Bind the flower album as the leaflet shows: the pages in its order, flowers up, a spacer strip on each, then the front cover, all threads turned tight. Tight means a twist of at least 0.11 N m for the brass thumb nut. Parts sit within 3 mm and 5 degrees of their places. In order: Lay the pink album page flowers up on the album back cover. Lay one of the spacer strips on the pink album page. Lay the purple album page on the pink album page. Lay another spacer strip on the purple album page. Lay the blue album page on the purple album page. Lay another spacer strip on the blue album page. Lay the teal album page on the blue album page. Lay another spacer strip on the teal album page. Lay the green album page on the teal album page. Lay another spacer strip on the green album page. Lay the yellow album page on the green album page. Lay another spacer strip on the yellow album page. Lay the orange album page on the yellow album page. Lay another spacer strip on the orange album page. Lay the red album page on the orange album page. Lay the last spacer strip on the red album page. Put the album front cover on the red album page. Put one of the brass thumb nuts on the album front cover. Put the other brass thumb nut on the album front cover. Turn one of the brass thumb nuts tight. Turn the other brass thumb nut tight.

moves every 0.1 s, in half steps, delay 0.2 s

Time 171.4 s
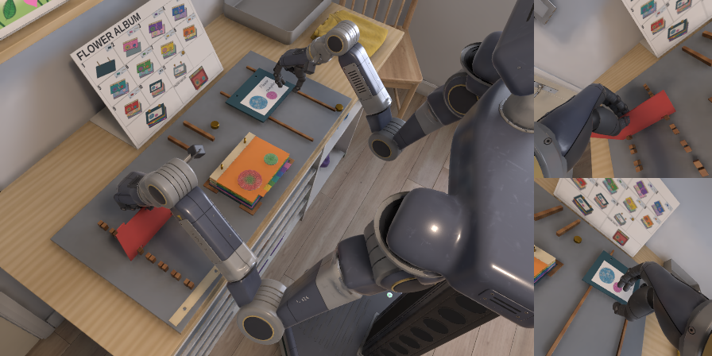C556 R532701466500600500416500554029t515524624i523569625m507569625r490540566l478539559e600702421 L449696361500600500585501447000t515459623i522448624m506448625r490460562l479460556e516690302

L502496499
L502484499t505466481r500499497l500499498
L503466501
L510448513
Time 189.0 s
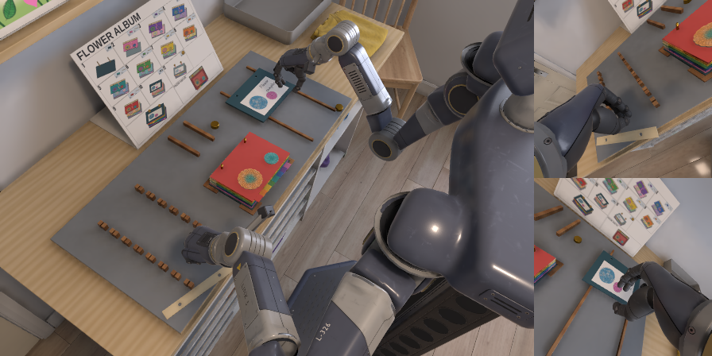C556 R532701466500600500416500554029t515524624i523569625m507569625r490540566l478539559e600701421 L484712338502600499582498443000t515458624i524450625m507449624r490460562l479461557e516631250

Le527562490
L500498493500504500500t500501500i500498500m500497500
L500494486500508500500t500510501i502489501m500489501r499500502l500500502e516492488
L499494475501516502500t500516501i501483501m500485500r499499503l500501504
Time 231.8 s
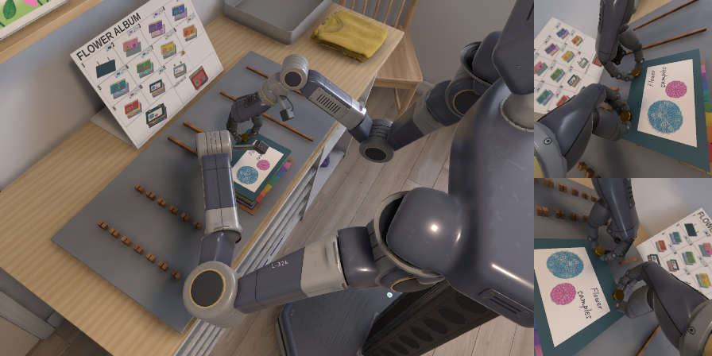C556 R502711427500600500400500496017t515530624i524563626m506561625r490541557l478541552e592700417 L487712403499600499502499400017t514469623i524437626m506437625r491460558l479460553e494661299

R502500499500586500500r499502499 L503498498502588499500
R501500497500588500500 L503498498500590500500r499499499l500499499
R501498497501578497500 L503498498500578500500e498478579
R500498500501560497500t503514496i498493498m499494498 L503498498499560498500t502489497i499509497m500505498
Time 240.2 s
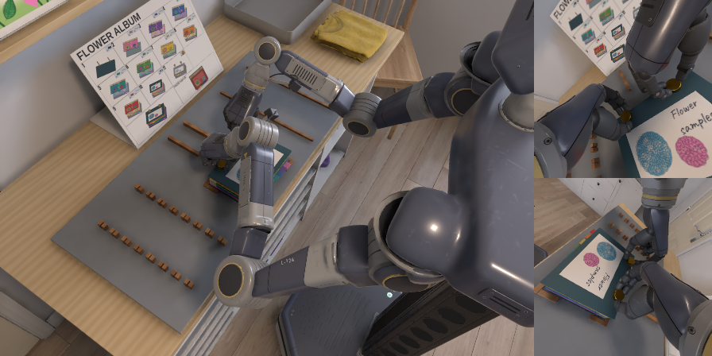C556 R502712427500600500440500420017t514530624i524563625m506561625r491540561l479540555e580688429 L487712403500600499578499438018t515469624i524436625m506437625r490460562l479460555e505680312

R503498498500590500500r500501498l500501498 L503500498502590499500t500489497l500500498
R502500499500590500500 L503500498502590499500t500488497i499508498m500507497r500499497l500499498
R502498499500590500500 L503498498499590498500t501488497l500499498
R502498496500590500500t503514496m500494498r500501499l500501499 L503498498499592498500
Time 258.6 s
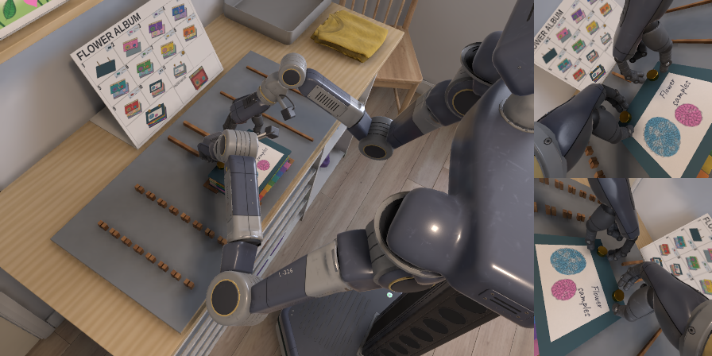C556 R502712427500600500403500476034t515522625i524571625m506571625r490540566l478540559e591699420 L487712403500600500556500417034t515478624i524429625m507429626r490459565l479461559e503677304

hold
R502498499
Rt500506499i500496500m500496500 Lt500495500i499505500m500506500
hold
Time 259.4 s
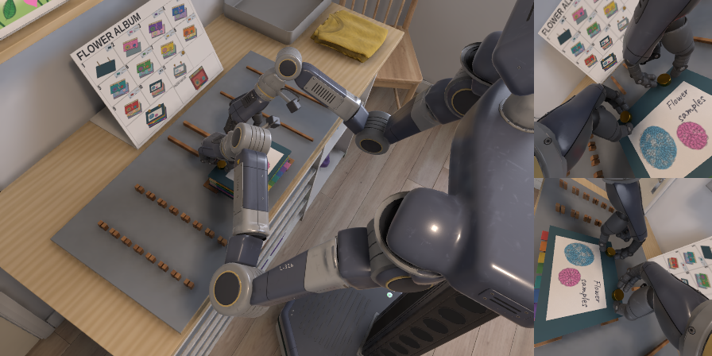C556 R502712427500600500408500460025t515527624i524567625m506567625r490540566l479539560e589697422 L487712403500600500571500430024t515473624i523434625m507434626r490460566l479461559e504678307

Rt500499500i500501500m500495500 Lt500495498i500502499m499505498
Ri500501500m500495500 Lt501486495i499507497m499510497r500500498l500499498
Rt501509498i499495499m500497499r500500499l500500499 Lt501483494i498509497m499512496r500500497l501500497
Rt502518495i499491498m500494496r500500497l500500497 Lr500500497l501500497
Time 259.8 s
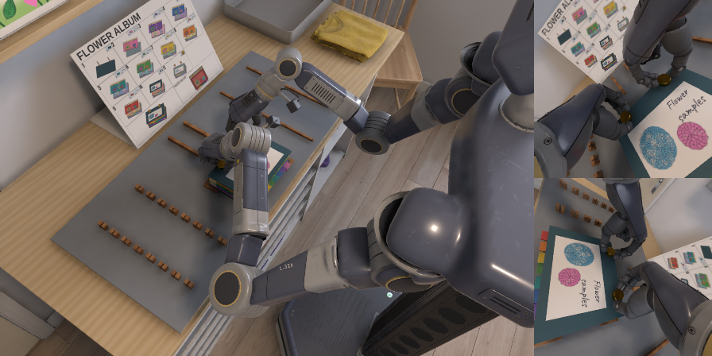C556 R502712427500600500408500460020t515528624i524565625m506561626r490540566l479539560e589697422 L487712403500600500571500429019t515470624i524436626m506436625r490460566l479461559e504678307

R503500498500506500500t501512497i499494499m500496497l501500497 L503498498500508500500t502483494r500500497l501499497
R503500498500516500500t502513496i499493498m500495497r500500497 L503498498500522500500r500500497l500500498
R503498498500524500500t502515495i499492497m500494497r500500497l501501497 L503498498501532502500t502482494i499510497r500500497l500500498
R502498499500528500500t503517495i499490497m500492497r500500497 L502498499503536501500t501481494m500511496r500500497l500500498e490484480
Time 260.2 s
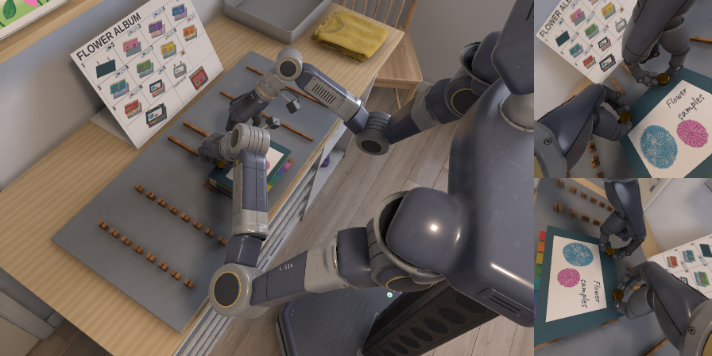C556 R502712427500600500407500463017t514530624i524564625m506560625r490540564l479539557e589697422 L487712403500600500567500426017t515469624i524437625m506437625r490460562l479460555e504678307

R501498497500528500500t504520494i498489497r500500497l500500498 L502496499502536499500i498511496l500499498
R502498496500526500500t504522493i498488497m499490496r500500497l500500498 L503496498500536500500t500480493m500511495r500499498l500499498
R503498498500526500500t505524491i498488496l500500498 L503498498500536500500m500512495
R502500496500528500500r500501498l500501498 L502498499500536500500r499499498l500499499
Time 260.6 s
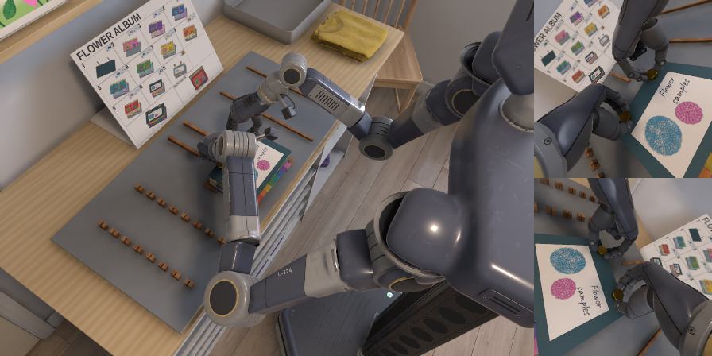C556 R502712427500600500401500483016t514530624i524563625m507559625r491540560l479539554e591699419 L487712403500600500545500411016t516468624i524438625m505437625r491460559l479460553e502675302

R502500496500528500500 L502498499500536500500
R502498496500526500500 L501498497502536499500
R500498496500526500500r499501499l500501499 L501498497502536499500t499480493r500498499l500499499
R500500496500528500500 L501498497500536500500
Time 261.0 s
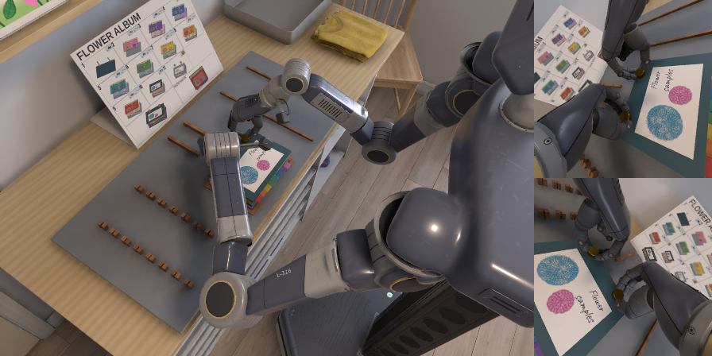C556 R502712427500600499400500504014t514531624i525563625m506559624r491540558l479540552e593700416 L487712403500600500519500402016t516468624i523438625m505437625r490459557l478459551e500673301

R501498494500528500500 L502496499500536500500
R501498494502526499500t507523491m500492496r500501499l500501500 L502498499500534500500e490484514
R499500494502526499500 L501498497500534500500
R499498494500528500500 L501496497500536500500t498477491i498511496
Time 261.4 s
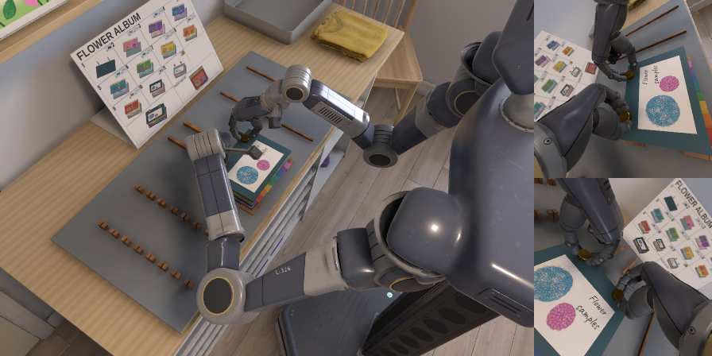C556 R502712427500600499403500525014t512531624i525563625m506559625r490541557l478541551e593701414 L487712403500600500491500400016t516469624i523438625m505438625r490457556l478458551e499671302

R499498494500528500500t509524492i497488496r500502499 L502498499500536500500i498512496
R499498494500526500500 L500498500500536500500
R499498494500526500500 L500496500502538499500t497478492
R499500494500528500500 L502498499502538499500
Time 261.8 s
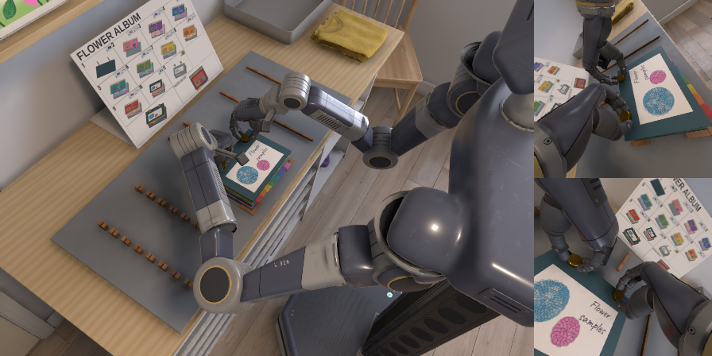C556 R502712427500600500410500544015t511531624i524562625m506559624r490543556l478542551e592701412 L487712403500600499465499406016t518468624i523437625m505438625r490457556l478458551e497668305

R499498494500528500500t511525491 L502498499501536502500t494478492
R497498492500526500500 L502496499501536502500
R496498493500526500500 L502496499500536500500e491478539
R496498493500528500500 L500498500500536500500t492477491m501510496
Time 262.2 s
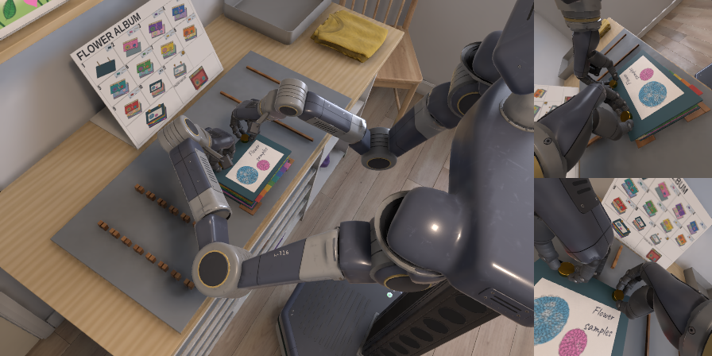C556 R502712427500600500421500562015t511531624i524562625m506560625r490543556l478542551e591701411 L487712403500600500441500419016t519469624i523437625m505439625r490457556l478458551e496666312

R496498493501522502500t514524491 L500496500500530500500
hold
Lt490477491i499511496
R496498493t516524490i498488495
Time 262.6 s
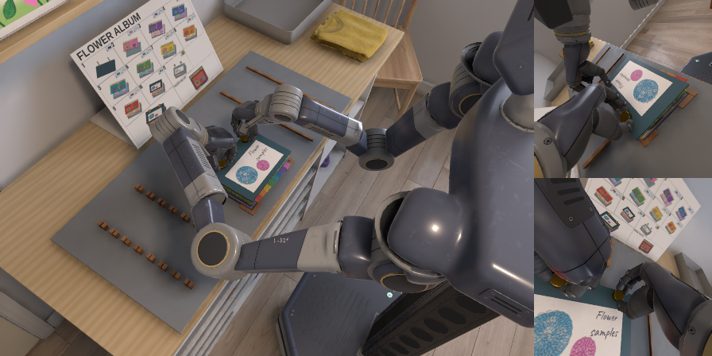C556 R502712427500600500433500574014t510531623i524562625m506560624r490543556l478542551e588700410 L487712403500600500424500435016t519469624i523438625m506438626r490457556l478458551e495663319

hold
R501498497500500500500
hold
R498498497
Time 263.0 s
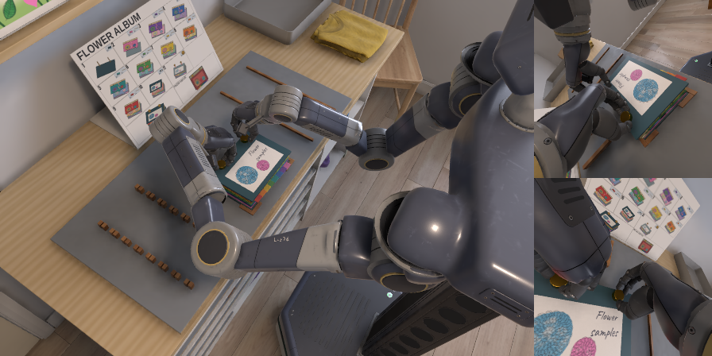C556 R502712427500600501433500575014t511531623i524562625m506559624r490543556l478542551e588700410 L487712403500600500424500435016t515469624i524438625m506438626r490457556l478458551e495663319

Rt515524491i497486495m499493497 Lt498477491
Rt513522493i497487496 Lt506482494i498511496m499509496
R496498493t506510497i498494498m500498499 L501498494t507496500i499504499m500503499
R491498489498496501500t499500500i501500500m501503501 L500500493500496500500t505506503i500499501m500497501
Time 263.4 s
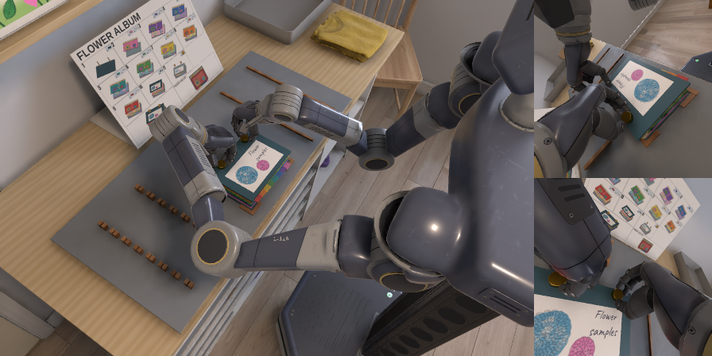C556 R503712427500600500433500575013t513531623i524563625m506556623r490543556l478542551e588700410 L487712404500600500424500435007t502462620i524439625m507440625r490457556l478458551e495663319

R492498491t499498500i501501500m501505502 L501504490500498500500t504511503i500497500m500495501
R497498495501500502500t500497500i501502500m501505501 L503504486t504511503i500496500m500494501
R501498497501488502500t501497500i500504500m500504500 L503506486497488499500t504511502i500495500m500495500
R502498499500468500500t502494500i500507500m500510500r500499502l500499501 L504504491497470499500t507511502i500492500m500491500r500501502l500501501
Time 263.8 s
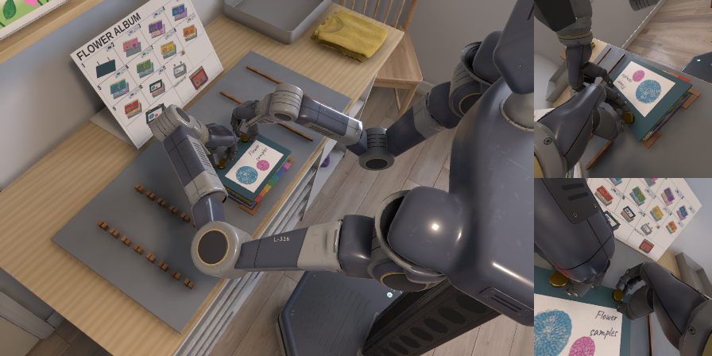C556 R502712427500600500433500574018t511529624i525564625m506560624r490543556l478542551e588700410 L487711404500600501424500435012t503464621i524437625m506438625r490457556l478458551e495663319

R503498501500450500500t503494500i499504500m500511500r500498506l501498505 L502500496500458500500t508509501i500494500m500493499r500502506l501502505
R503498501500442500500t502496500i499502500r500498504l500499503 L502498499500456500500t506505501m500495499r500501505l500502504
R503498501500438500500t502499501m500502501r500497504l500499505 L503500501500456500500t504501501m500499500l501502504e505512466
R501498502500436500500i500501501r500498504l500499504 L503500501500456500500r500500502l501502503
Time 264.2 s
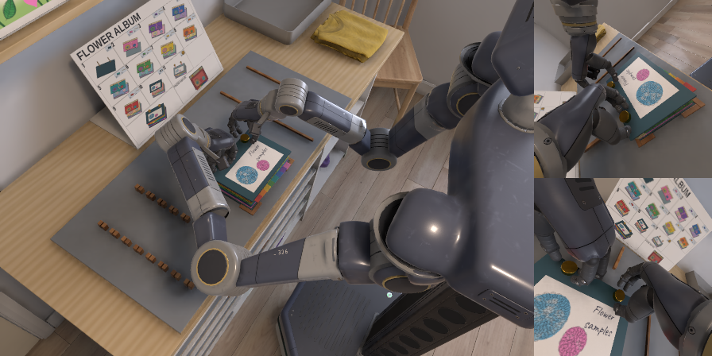C556 R502712426500600500415500552033t514522624i524570625m506571624r490542560l478540554e591701411 L487712402500600500442500419034t512477624i524429625m507428625r490459560l478460554e496666313

R501498502501442502500i500501500 L503498501500456500500i499500500r500500502l501501503
R501498502499450503500r500500502l501499502 L503498501500456500500t501500500m500501500r500500502
R502498499498466501500r500500502 L502498499501470502500r500500502
Lr500500502l500500501
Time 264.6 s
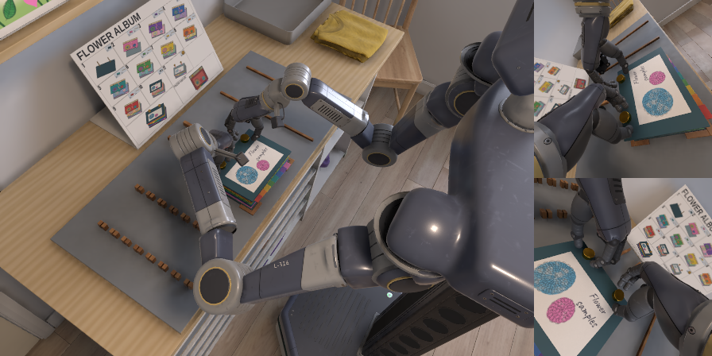C556 R502712427500600500400500509034t515522625i524571625m506571625r490539564l478539558e593701415 L487712403500600500472500404034t514478624i524429625m507428625r490459563l479462558e497669305

R503500501r500501501 L502500499500498500500
Rt500503500m500498500 Lt500499500i500501500m500502500r500501502l500499501
Rt500506500i500496501m500495500 Lt500495500i500504500m500505500r500501501
Rt500506500m500495500 Lm500505500
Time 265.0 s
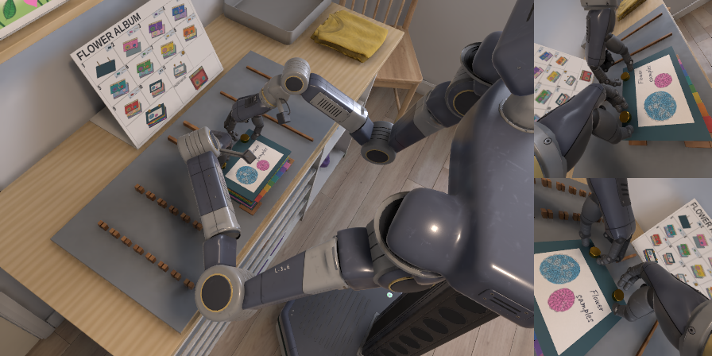C556 R502712427500600500400500499034t515522625i524571625m506571625r490540566l479539559e593700416 L487712403500600500481500402034t515478624i523429625m506429625r490459565l479462559e498670303

Rt500506500i500495500m500495500 Lt500496500i500504500m500505500
Rt500505500i500493500m500495500 Lt500496500i500504500m500505500
Rt500500499i500493500m500495500 Lt500496500i500504500m500501500
Ri500496500m500495500 Lt500496500i500504500m500500499
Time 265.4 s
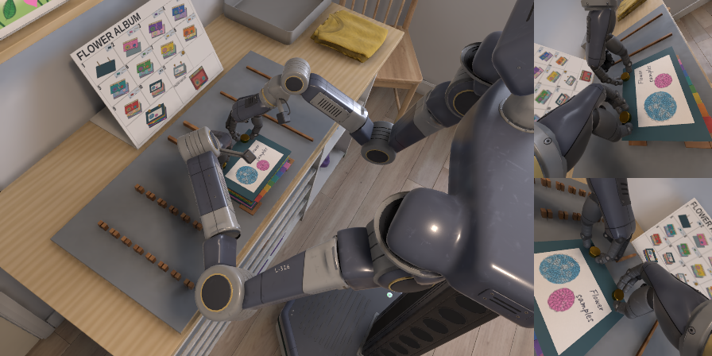C556 R502712427500600500400500499022t515528625i524566626m506565625r490540566l479539559e593700416 L487712403500600500481500402024t515473624i523433625m507434626r490460566l479461559e498670303

Ri499499499m500494500 Lt500501500i500504500
Rt501508498i499494498m500498498 Lt500498499i500501500m500503499
Rt501517496i498490497m500495497r500500498l500501498 Lt501488497i499505498m499508498r500500498l500500499
Rt502520495i498488497m499493496r500500497l501500497 Lt502479493i499509496m499511496r500500497l500500497
Rl501500497 Lt502475491i498512496m499513495r500500497l501500497
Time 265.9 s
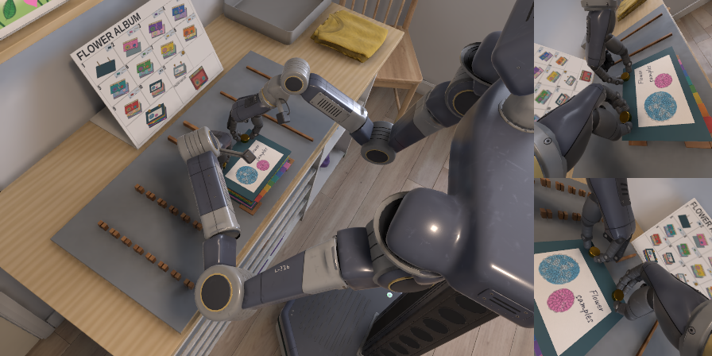C556 R502712427500600500400500499019t515528624i524563626m506560626r490540566l479539559e593700416 L487712403500600500481500402021t515471624i524437626m507434625r490460566l479461559e498670303

Rt502517495r500500497l501500497 Lr500500497
R502498499500510500500i498487496r500500497 L500498500500508500500i498510497m500513495r500500497l501499498
R502500499500522500500t503517495r500500497l500500498 L500498500500518500500r500500497l500500498e493488511
R502500499500530500500r500500497l500500498 L500498500500524500500r500500497l500500498
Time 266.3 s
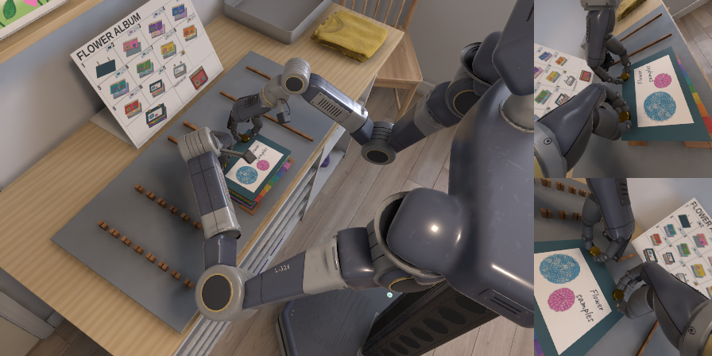C556 R502712427500600500400500499016t514530624i524563626m505560625r491540562l479539556e593700416 L487712403500600500481500402016t515468624i523438625m506435625r490460562l479461556e498670303

R502498499502532499500 L502498499500524500500r500499497l500500498
R502498499502532499500r499501498l500501498 L502496499501524502500
R503500498500532500500t506519494m500493497 L500496500501526502500t498478492r500499498l500499498
R503500498500530500500t507521493i497487495r500501499 L500496500500526500500
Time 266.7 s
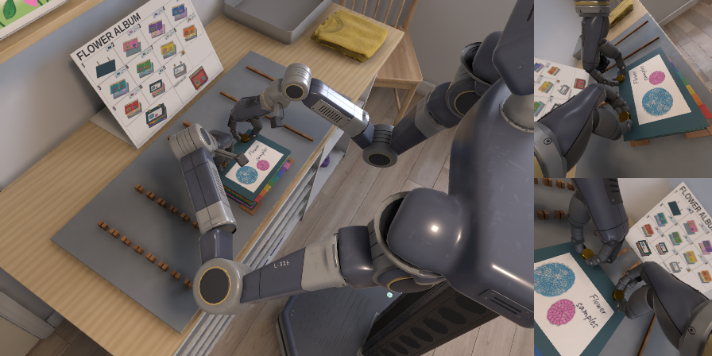C556 R502712427500600500402500520016t513530624i525562626m505560625r491540559l479539553e593701414 L487712403500600500466500406015t517467624i523438625m506436625r490460559l479460554e497668306

R501498494500530500500t507519494r500501499l500501499 L502496499500526500500
R501498494500532500500t508521493i497486495m500493497 L500498500500526500500t496478492i498512496r499499499l500499499
R501498494500532500500t510524491i497485494m500491496r500501499l500501499 L501496502500526500500
R499498494500530500500t511524491r500501499 L500496500500526500500
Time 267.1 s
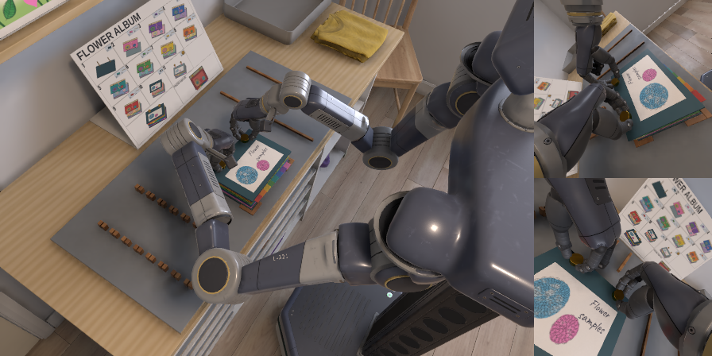C556 R502712427500600500409500542014t510531624i524562626m505559624r490541557l479541552e592701412 L487712403500600500448500414015t519467624i523437625m506436625r490459557l478459552e496667310

R499498494500530500500t513524492r500501499 L500496500500526500500t493478491i499512496r500499499
R499498494500532500500i497485495r499501499 L498498501501526502500
R497498492500532500500t515523491 L498498504503524501500t491478491i499510497e495482529
R495498492500522500500 L499496503502518499500
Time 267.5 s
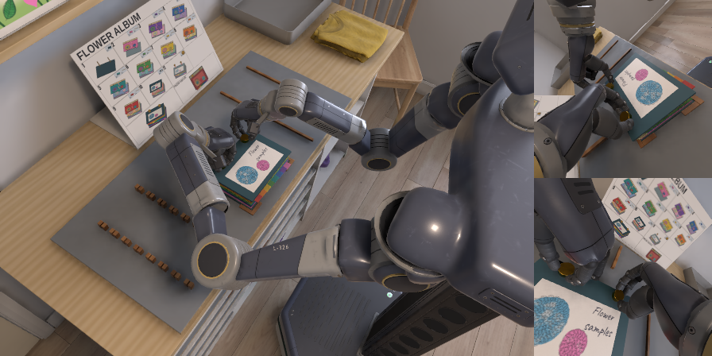C556 R502712427500600500422500563012t508532623i524562625m505558624r490542556l478542551e590701410 L487712403500600499433500426015t520467624i523438625m506437625r490458556l478458551e496665316

Rt516522491i497483494m500494497 L499496503
Lt488479491
Rt518523491 L499496503501500502500
hold
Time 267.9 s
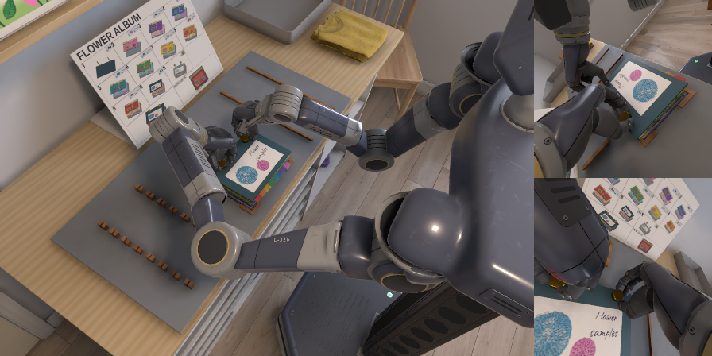C556 R502712427500600501434500575011t508533623i525561626m506557624r490543556l478542551e588700410 L487712403501600500424500435014t521467624i524439625m506438625r490457556l478458551e495662319

Rt514521492i496485494 Lt492481493i498508497m500510496
R494498490498496501500t508509498i498493498m500498499 Lt494491497i499504499m500504498
R494498490498494501500t500499500i500501500m500501500 L498496501500496500500t500501500i500499500m500499500
R496498490500492500500t501498500i500502500m500502500 L498496501500492500500t499502500i500499500m500498500
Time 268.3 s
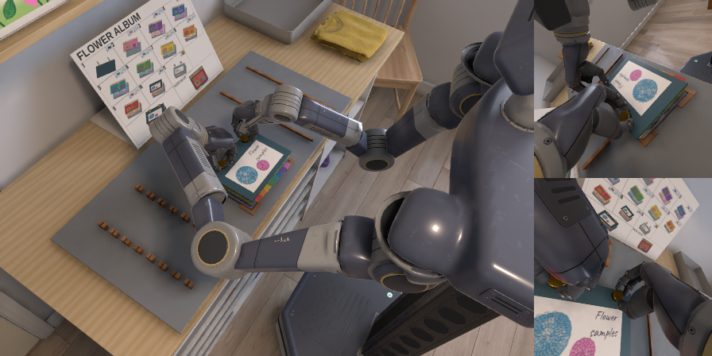C556 R502712427500600501434500575011t508533623i525561626m506557624r490543556l478542551e588700410 L487712403500600500424500435014t521467624i524439625m506438625r490457556l478458551e495662319

R497498492500490500500t502498500i500503500m500502500 L498498501501490502500t499503500i500498500m500497500
Rt502497500i500504500m500503500 L500498500501496502500t498503500i500497500m500496500
R499498494500500500500t504492501i500509500m500509500r500498502l500499501 L501500497500502500500t496507500i500493500m500494500r500502502l500501501
R501498497500506500500t507491501m501511500r500498506l501498506 L503500498500506500500t495506500i499493499r500502506l501502505
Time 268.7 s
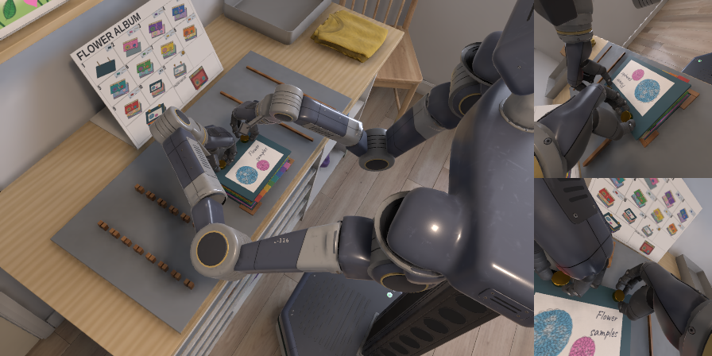C556 R502712427500600500430500572017t506530623i525564626m505561624r490543556l478542551e588700410 L486712403500600500427500432020t522470624i524436625m505435625r490457556l478458551e495663318

R506500501500508500500t506494501i499504499m501509500r500499505l500499504 L505500497500508500500i500496500m501497500r500502505l500501504
R507498503500492500500t504499501m501503501r500500503l500499503 L505498497500506500500t497502500i500499500l500501503
R504498502500468500500i499500500r500500502l500500502 Lr500499504l500500502
R504498502500450500500 L503498498t498501500r500500504
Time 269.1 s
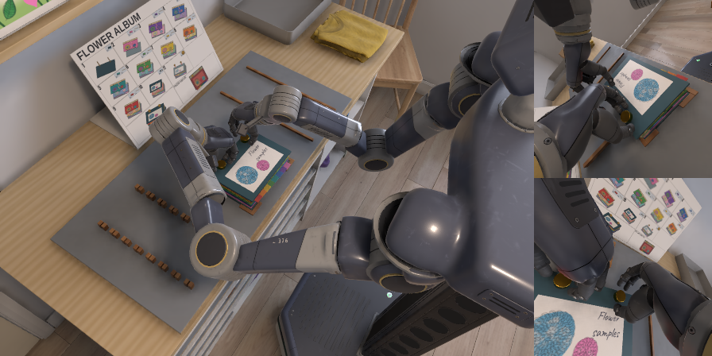C556 R501712426500600500433500574035t513521624i525572625m506572624r490541561l478540555e588700410 L486712403500600500424500435033t517477624i524428625m506429625r490460561l478460555e495663319

R503500501500440500500r500500502l501500502 Lr500499503l501500502
R503498501498438501500r500500502 Lr500500502
R503498501498438501500r500500502l500500502 Ll500500502
R502498499501442502500r500500502l500500502
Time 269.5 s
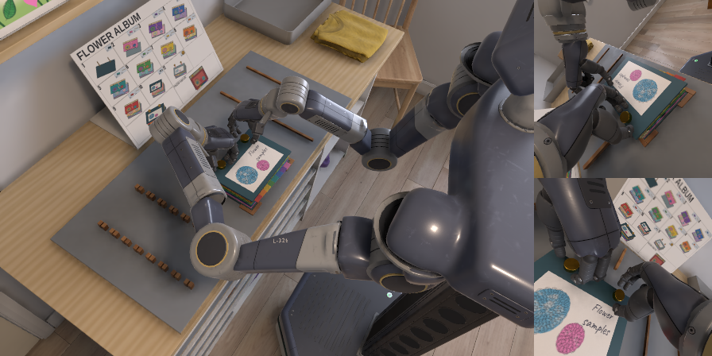C556 R502712426500600500412500547034t514522625i524572625m507572625r490541563l478540557e592701411 L487712403500600500424500435034t515478624i524429625m506429625r490459565l478460557e495663319

R500498500501448502500r500500502 Ll500500501
R503498501500466500500
Ll501501501
R502500499
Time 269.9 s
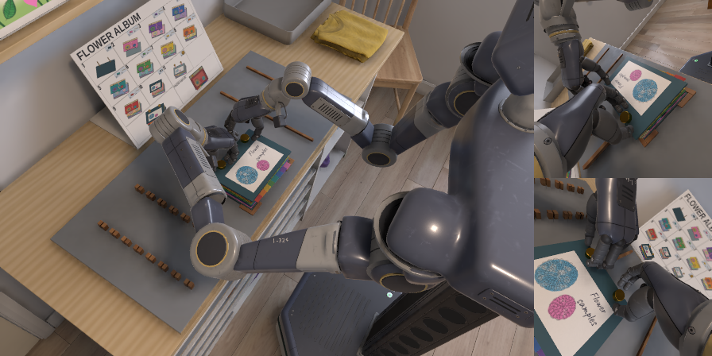C556 R502712426500600500400500505034t514522625i524572625m507572625r490540565l478539559e593701415 L487712403500600500424500435034t515478624i524429625m506429625r490459566l478460559e495663319

Rt501502500i500498500m500498500 Lt500499500i500501500m500501500
Rt501506500i500495500m500495500 Lt500496500i500504500m500505500
Ri500495500 Li500504500
Rt500505500i500495500m500495500 Lt500496500i500505500m500505500
